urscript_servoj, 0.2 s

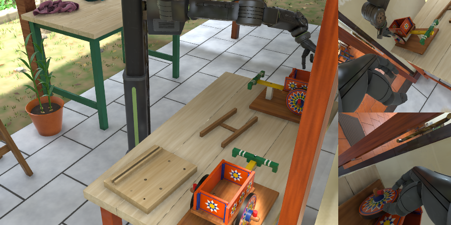R joints 95 24 -114 71 59 -73 66, 657 -210 159, -12 -35 -93, 97 -26 -3, 20, tips 12 16 105, 13 62 105, 6 37 59, -8 34 53, -18 34 47. L joints -47 138 42 123 94 -27 24, 462 101 253, 0 0 -100, -64 77 0, 42, tips 13 -12 104, 20 -66 105, 5 -66 105, -9 -34 55, -18 -33 50. Torso joints 788. Base. Camera 136 -1704 872, -4 84 -54, 100 5 0
servoj([1.6537, 0.4106, -1.9907, 1.2387, 1.0274, -1.2757, 1.1502]) # right
rq_move(190) # right
set_thumb([0.012, 0.016, 0.105]) # right
set_index([0.013, 0.062, 0.105]) # right
set_middle([0.006, 0.037, 0.059]) # right
set_ring([-0.008, 0.034, 0.053]) # right
set_little([-0.018, 0.034, 0.047]) # right
servoj([-0.8181, 2.4062, 0.7352, 2.1383, 1.6348, -0.4642, 0.4237]) # left
rq_move(122) # left
set_thumb([0.013, -0.012, 0.104]) # left
set_index([0.020, -0.066, 0.105]) # left
set_middle([0.005, -0.066, 0.105]) # left
set_ring([-0.009, -0.034, 0.055]) # left
set_little([-0.018, -0.033, 0.050]) # left
set_torso([0.788])
set_base([0.000, 0.000, 0.0000])

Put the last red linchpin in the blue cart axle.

servoj([1.8369, 0.4332, -2.1095, 1.4672, 1.1439, -1.3307, 1.2740]) # right
rq_move(148) # right
set_thumb([0.012, 0.007, 0.104]) # right
set_index([0.012, 0.071, 0.105]) # right
set_middle([0.006, 0.037, 0.061]) # right
set_ring([-0.008, 0.034, 0.054]) # right
set_little([-0.018, 0.034, 0.048]) # right
servoj([-0.8149, 2.4055, 0.7363, 2.1380, 1.6406, -0.4665, 0.4197]) # left
set_middle([0.005, -0.067, 0.105]) # left
set_little([-0.018, -0.033, 0.049]) # left
set_torso([0.787])
